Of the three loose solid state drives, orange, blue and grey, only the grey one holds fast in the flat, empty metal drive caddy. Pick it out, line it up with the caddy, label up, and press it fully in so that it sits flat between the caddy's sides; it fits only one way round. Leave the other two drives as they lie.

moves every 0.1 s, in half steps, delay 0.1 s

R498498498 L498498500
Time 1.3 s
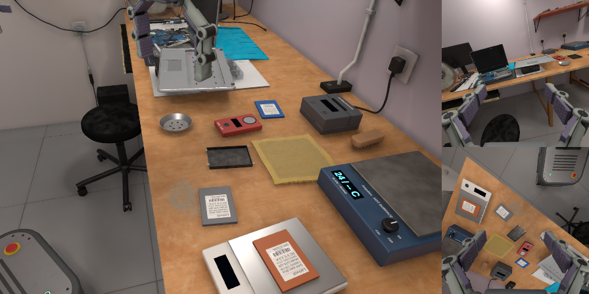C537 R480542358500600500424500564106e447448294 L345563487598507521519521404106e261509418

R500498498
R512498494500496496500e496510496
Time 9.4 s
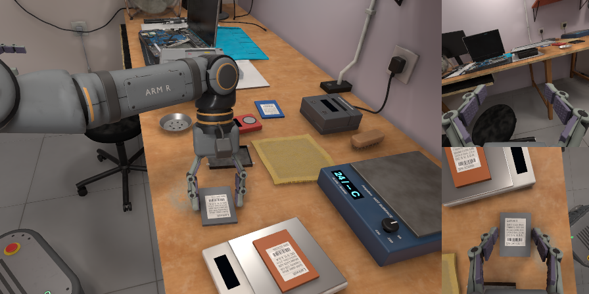C537 R498605353504594466401500487064e430538326 L345595487598507521519521404106e260540418

R500498498500500500490
R498498498500500500490
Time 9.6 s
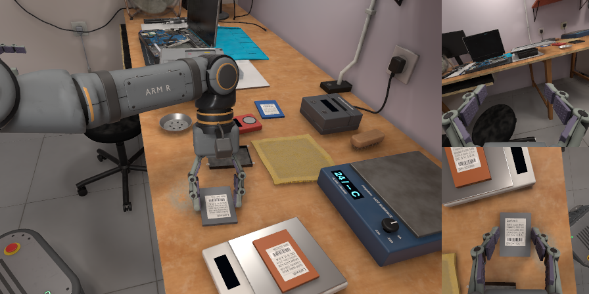C537 R498605353504594466401500487064e430538326 L345595487598507521519521404106e260540418

R498498500500500500490
hold
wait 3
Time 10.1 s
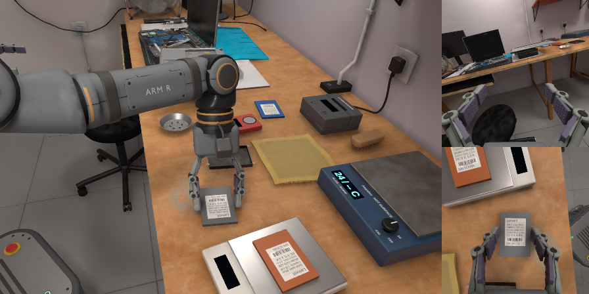C537 R498605353504594466401500487063e430538326 L345595487598507521519521404106e260540418

R498494498
R500486500500498500500
R500472504500492500500
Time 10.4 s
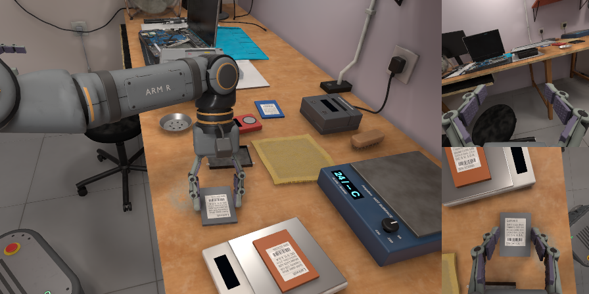C537 R498605353504594466401500487063e430538326 L345595487598507521519521404106e260540418

R502460512502484500500
R502452522502470500500
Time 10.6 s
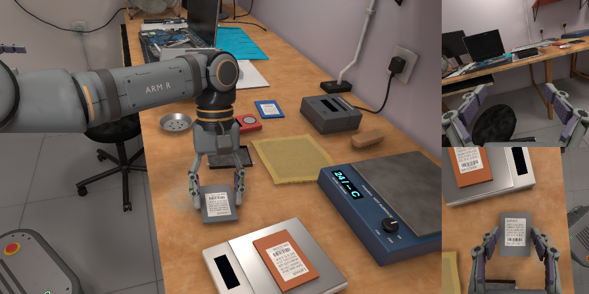C537 R498603354505594467401500485063e430538326 L345595487598507521519521404106e260540418

R504450534502456500500
R504456544500444500500
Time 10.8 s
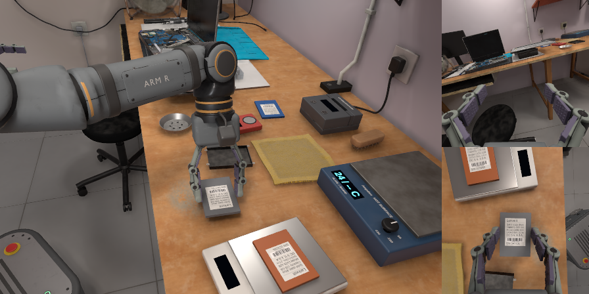C537 R498599356509594468403500475063e430537324 L345595487598507521519521404106e260540418

R506464552500434500500
R508476558500430500500
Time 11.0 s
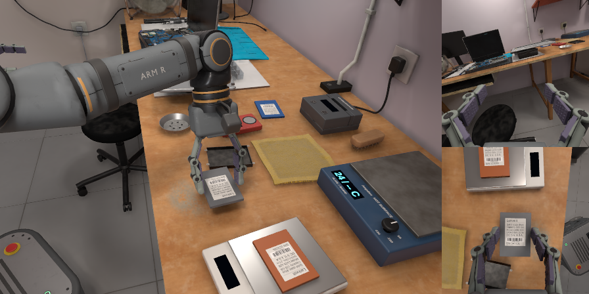C537 R499596359512594469407500464063e430538324 L345595487598507521519521404106e260540418

R508484560500426500500
R508490560500426500500
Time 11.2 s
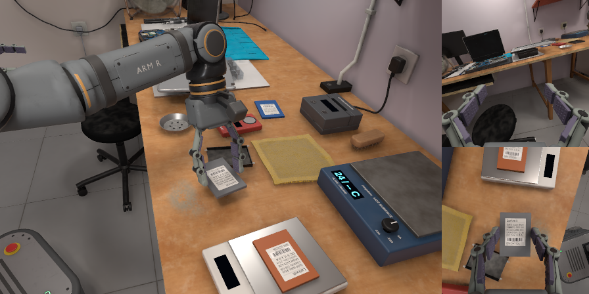C537 R499595363518594472415500447063e429538325 L345595487598507521519521404106e260540418

R508494560500426500500
R508498560500426498500
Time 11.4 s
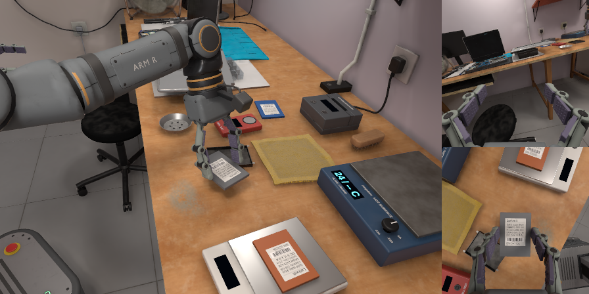C537 R500594368523594476427500431063e428539326 L345595487598507521519521404106e260540418

R508498560502426498500
R506500560502426498500
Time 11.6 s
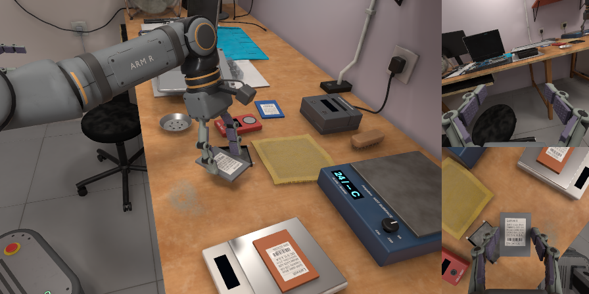C537 R501594374528594482446500416063e426541328 L345595487598507521519521404106e260540418

R506502560500426500500
R506508560500426500500
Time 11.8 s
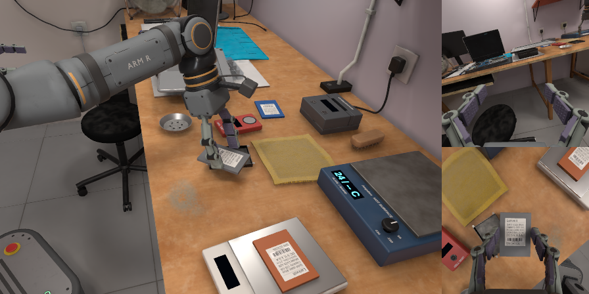C537 R501594378531594488463500407063e425541329 L345595487598507521519521404106e260540418

R508512560500426500500
R506518554502432498500
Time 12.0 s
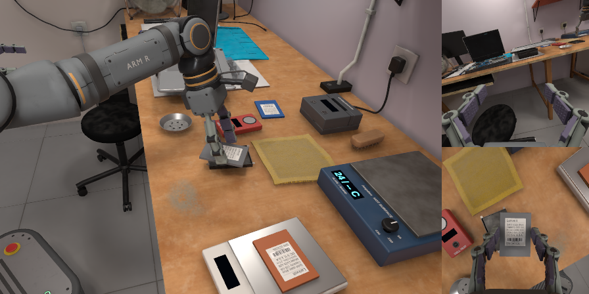C537 R502595382532594492477500403063e425542330 L345595487598507521519521404106e260540418

R504520546502442498500
R502520534502456498500
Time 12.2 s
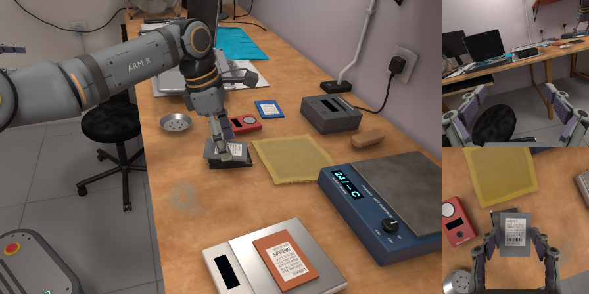C537 R503597387533594500499500400063e424542331 L345595487598507521519521404106e260540418

R502514524500470498500
R502508514
